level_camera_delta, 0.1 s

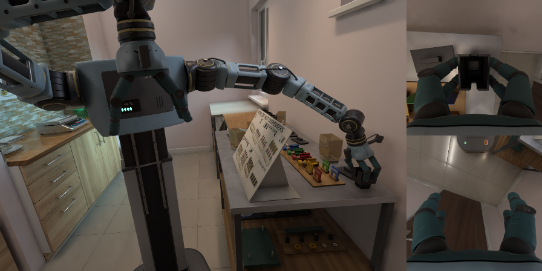R -106 84 390, 0 100 0, 92 0 38, 112, tips 19 -66 131, 19 66 131, -19 66 131, -19 -66 131. L 575 431 727, 34 94 1, 4 0 -100, 43, tips 19 29 130, 19 -31 131, -19 -30 131, -19 29 131. Base. Camera 494, -3 30 95, 100 9 0

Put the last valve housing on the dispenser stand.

R500500500500500500500i500500500m500500500 L500491500500500500485t500478493i500535486m500535486r500466486 B500500500
